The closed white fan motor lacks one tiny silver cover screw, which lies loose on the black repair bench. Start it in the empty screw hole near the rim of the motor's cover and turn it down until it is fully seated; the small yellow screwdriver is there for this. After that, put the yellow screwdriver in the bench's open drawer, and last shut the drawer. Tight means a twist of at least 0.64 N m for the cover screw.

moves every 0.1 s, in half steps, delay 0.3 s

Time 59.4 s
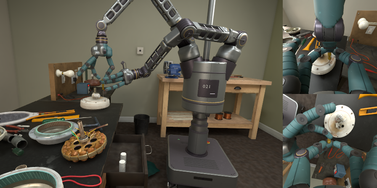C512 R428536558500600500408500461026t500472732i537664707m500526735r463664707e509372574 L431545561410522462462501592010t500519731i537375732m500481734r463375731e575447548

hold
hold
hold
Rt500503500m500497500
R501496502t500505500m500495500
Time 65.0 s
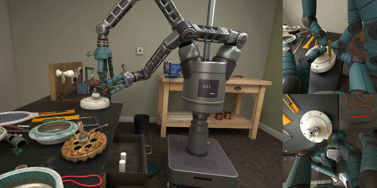C512 R430540558500600500506500600010t500478731i537625732m500516733r463626732e516379550 L432550561410522462462501592023t500527731i537341711m500476734r463336707e575451549

R504494500
hold
R503498501
hold
R502498503
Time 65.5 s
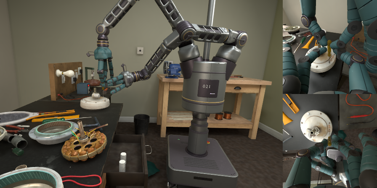C512 R430540558500600500506500600010t500478731i537625732m500516733r463626732e516379550 L432550561410522462462501592023t500527732i537341711m500476734r463336707e575451549

R500498504
hold
hold
hold
Lt500494500i500495495m500505500
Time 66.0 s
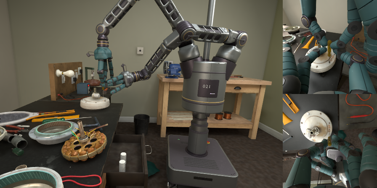C512 R430540558500600500506500600010t500478731i537625732m500516733r463625732e516379550 L432550561410522462462501592023t500527732i537341711m500476734r463336707e575451549

hold
Lt500494500m500505500
Lt500499500m500501500
Lt500497498i500495496m500506497r500501501
Lt500493497i500500499m500513495r500506505
Lt500488495i500505504m500518492r500511509
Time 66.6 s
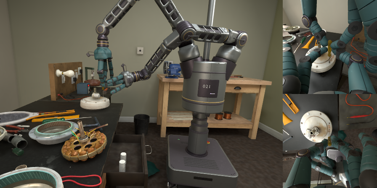C512 R430540558500600500506500600010t500478731i537625732m500516733r463625732e516379550 L432550561410522462462501592014t500522732i537342712m500479735r463336707e575451549

Li500510508m500517493r500511509
Li500508506m500517493r500510508
Li500506504r500510507
Li500505503r500511507
Lr500511507
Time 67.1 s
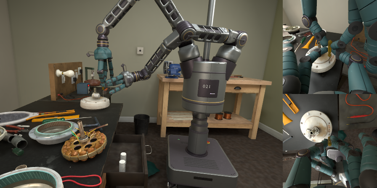C512 R430540558500600500506500600010t500478731i537625732m500517733r463625732e516379550 L432550561410522462462501592011t500520731i537352720m500481734r463348717e575451549

Li500498499r500511507
Rt500505498m500492497 Lr500511506
Rt500499500m500499500 L504498502
Rm500501500
Rt500498500m500501500 Lr500505502
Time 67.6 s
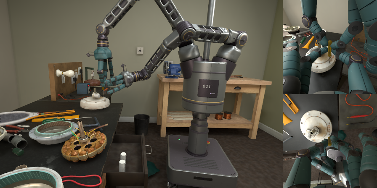C512 R430540558500600500506500600010t500478731i537625732m500517733r463625732e516379550 L432550561410522462461501592011t500520731i537362727m500481734r463363726e574451549

R503496501500474500500t500498500m500502500 Lr500506502
R501496502500428500500t500497500m500502500e484500524
R499496503500394500500t500497500m500503500 Lr500504502
R499496503499384498500m500502499
R501494502499384498500t500498500
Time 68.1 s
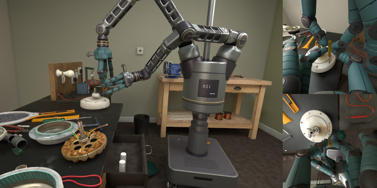C512 R430541558500600500483500598016t500476732i537625732m500520734r463625732e515378552 L432550561410522462462501592011t500520731i537360725m500481734r463374731e574451549

R501494502500384500500t500498500m500502500
R501496502502384499500m500501500
R501494502502384499500m500500501
R501494502501386497500i500516491m500501501r500516491
R501494502499386498500i500522488m500502501r500524486
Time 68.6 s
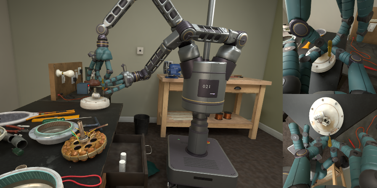C512 R429540558500600500405500530021t500473731i537625732m500522733r463625732e511374566 L432550561410522462462501592011t500520731i537360725m500481734r463376732e575451549

R501496502499386498500i500522487r500526485
R502496503500386500500i500521486r500524484
R504496502500386500500i500518486r500516488
R504496502500388500500i500514489r500510492
R499494503500412500500
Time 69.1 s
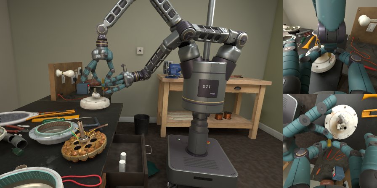C512 R429540558500600500428500431023t500472731i537649719m500524734r463654716e507373577 L432550561410522462462501592011t500520731i537359725m500481734r463376732e575451549

R499498503500456500500t500500501r500503497
R501498502500490500500
hold
Rt500499501
R504498502t500504500i500501499m500496500r500501499
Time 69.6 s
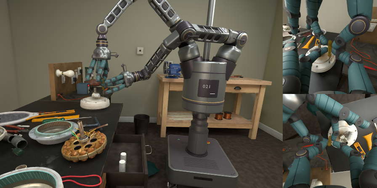C512 R429540558501600500483500401023t500473731i537663708m500524734r463663708e505373583 L432550561410522462462501592011t500520731i537359725m500481734r463376732e574451549

R502498503t500505500
R500498504m500495500
Rt500505500i500501499m500495500
Rt500501500m500499500
R503498501t500503498i500497503m500494497r500496503
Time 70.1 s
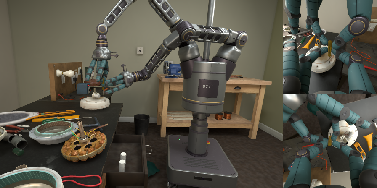C512 R429540559500600500482500402016t500476732i537663707m500521734r463664707e505373583 L432550561410522462461501592011t500520731i537359725m500481734r463376732e574451549

Rt500507496i500490508m500487494r500490508
Rt500511495m500483492r500490508
Ri500490508m500484494r500490508
Ri500490507r500490507 Lt500494498i500499499m500510497
R504498502i500490507r500490507 Lt500499500i500499500m500501500
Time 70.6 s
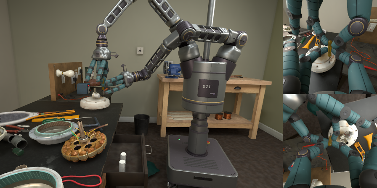C512 R429540559500600500482500402011t500479731i537656713m500518733r463656713e505373582 L432550561410522462462501592010t500520731i537359725m500481734r463376732e575451549

R504500502500520500500i500489507r500489507 Lt500501500i500499500m500499500
R502500503500562500500i500489507r500489507 Lt500502500m500499500
R502500503498598501500i500489506r500489506 Lt500503500m500498500
R503498501498616501500i500489506r500489506e503512454 Lt500503500
R504498502500618500500i500489506r500489506 Lm500498499
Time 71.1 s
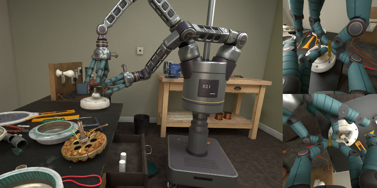C512 R429540559500600500455500411010t500479730i537640724m500518733r463640724e506373581 L432551561410522462462501592014t500522731i537361726m500479734r463376732e575451549

R503498501500618500500i500490505r500490505 Lm500499499
R502498503500618500500 L501494502t500502500i500495497r500497499
R504498502500616500500 Lt500502500i500485489m500499500r500479489
R503498501500616500500 Lt500502500i500487491m500499501r500471483
R503498501501616502500 Lt500502500i500482486r500471481
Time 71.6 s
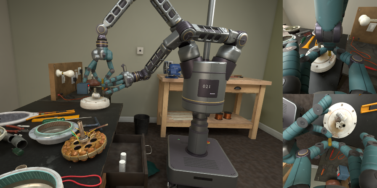C512 R429540559500600500401500488010t500480730i537626731m500518734r463626731e509374571 L432550561410522462462501592018t500524731i537363728m500477734r463375732e574451549

R503498501501616502500 Li500485489m500499501r500481486
R503498501500616500500 Lr500488490
R503498501499618503500 Lr500492494
R503498501499618503500 Li500494495r500495496
R503498501501598502500 Li500494494
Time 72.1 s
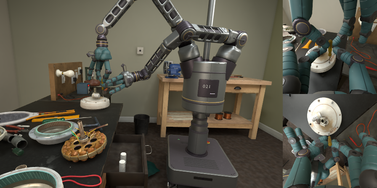C512 R429540559501600500451500587010t500480730i537625731m500518734r463625732e512377558 L432550561410522462461501592022t500527732i537346715m500476735r463340710e574451549

R501498502501554502500 Li500494494
Li500494494
Li500496497
Li500496497
R503498501 Li500496496
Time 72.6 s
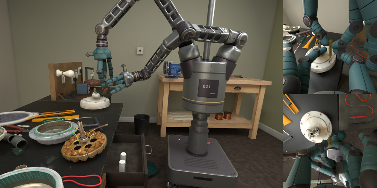C512 R429541559500600500506500600010t500480730i537625731m500518734r463625732e515380549 L432550561410522462462501592023t500527732i537345715m500476735r463336707e574451549

R507498496 Li500494494
R509498495 Li500494494
hold
R503498498
hold
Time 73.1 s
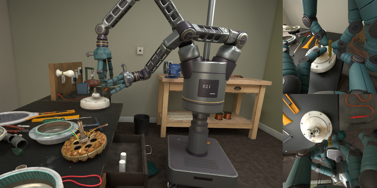C512 R430541558500600500505500600010t500480730i537625731m500518734r463626731e515380549 L432550561410522462462501592023t500527732i537338708m500476735r463336707e575451549

hold
Lt500496500m500505500
hold
Lt500496500m500505500
Rt500508497i500499501m500483493r500498501 Lt500496501m500501500
Lt500496500
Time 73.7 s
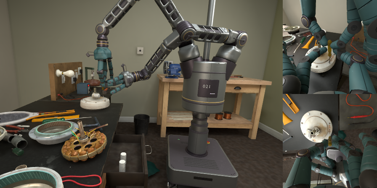C512 R430541558500600501505500600010t500480730i537625731m500518734r463626731e516380549 L432550561410522463462501592017t500524732i537336707m500479735r463336707e575451549

Lt500498499i500501501m500507498r500501501
Lt500494497i500507506m500514495r500505505
L503496501t500490495i500510508m500521491r500511509
Li500510508m500519492r500511509
Lt500489496i500510508m500519492r500510508
Li500510507r500510507
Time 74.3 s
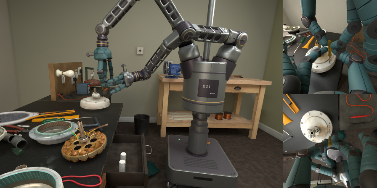C512 R430541558500600501505499600010t500480730i537625732m500518733r463624732e516380549 L432550561410522462462501592011t500521731i537342711m500481735r463341711e575451549

Li500511507r500511507
Li500511507r500511507
Rt500505498m500490496 Li500511506r500511507
Rt500501500m500498500 L504498502i500511506r500511506
Rt500499500m500501500 Li500511506r500509505
